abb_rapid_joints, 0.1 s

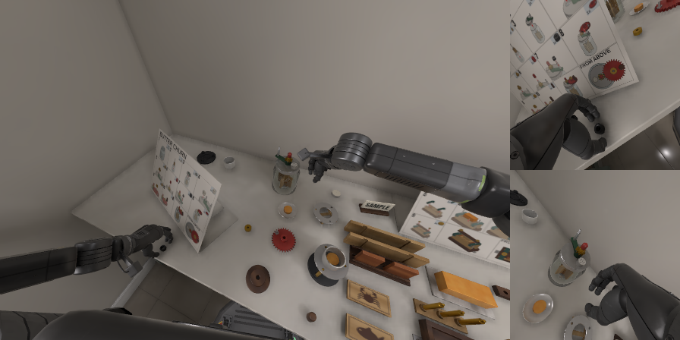R joints 84 45 -89 110 51 -71 67, 501 -149 202, 0 0 -100, 100 8 0, 22, tips 15 28 124, 24 65 125, 6 66 125, -10 40 66, -21 39 59. L joints 92 96 -145 123 7 -20 64, 257 372 16, 0 0 -100, -95 31 0, 38, tips 15 -20 124, 23 -73 125, 6 -73 125, -10 -40 67, -22 -39 60. Torso joints 377. Base. Head 7 46. Camera 71 11 651, 69 9 -72, 12 -99 0
T_ROB_R: MoveAbsJ [83.5,44.7,-89.3,110.2,50.7,-71.4,66.9], vmax, fine, tool0;
T_ROB_R: g_MoveTo 22.2;
T_ROB_R: Set_thumb [15.3,28.3,124.3];
T_ROB_R: Set_index [23.7,65.5,125.2];
T_ROB_R: Set_middle [6.0,65.6,125.0];
T_ROB_R: Set_ring [-10.0,40.0,65.8];
T_ROB_R: Set_little [-21.3,38.7,59.4];
T_ROB_L: MoveAbsJ [92.2,96.0,-145.0,123.3,7.4,-19.5,64.0], vmax, fine, tool0;
T_ROB_L: g_MoveTo 38.3;
T_ROB_L: Set_thumb [15.4,-20.0,124.4];
T_ROB_L: Set_index [23.4,-73.3,125.4];
T_ROB_L: Set_middle [6.4,-73.3,125.5];
T_ROB_L: Set_ring [-9.8,-40.1,66.6];
T_ROB_L: Set_little [-21.6,-38.9,60.0];
Set_torso [377.1];
Set_base [0.0,0.0,0.0];
Set_head [7.1,45.8];

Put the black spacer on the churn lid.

T_ROB_R: g_MoveTo 22.5;
T_ROB_R: Set_thumb [15.2,27.7,124.2];
T_ROB_R: Set_index [23.7,65.8,125.2];
T_ROB_R: Set_middle [5.9,65.6,125.0];
T_ROB_R: Set_ring [-10.1,40.4,65.6];
T_ROB_R: Set_little [-21.2,38.9,59.1];
T_ROB_L: g_MoveTo 34.6;
T_ROB_L: Set_thumb [15.4,-23.0,124.4];
T_ROB_L: Set_index [23.4,-70.3,125.4];
T_ROB_L: Set_middle [6.4,-70.3,125.5];
T_ROB_L: Set_ring [-10.0,-40.2,67.0];
T_ROB_L: Set_little [-21.4,-39.0,60.0];
Set_head [7.1,45.6];
